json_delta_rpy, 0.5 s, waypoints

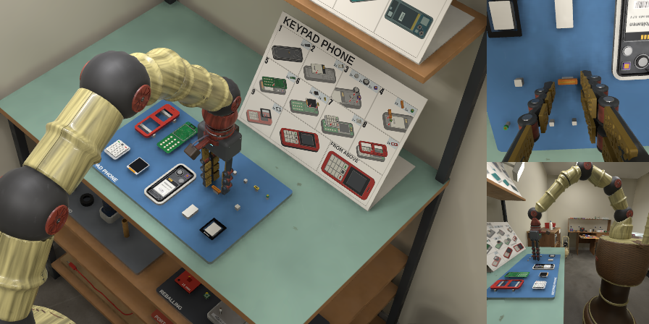R 672 147 47, 0 1 -100, -2 100 1, 34. Camera -156 -689 1502, 48 44 -76, 70 -71 3

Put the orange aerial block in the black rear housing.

{"arm": {"position": {"x": 0.1, "y": -0.3, "z": -6.3}, "rotation": {"roll": -0.3, "pitch": -0.3, "yaw": 0.0}}}
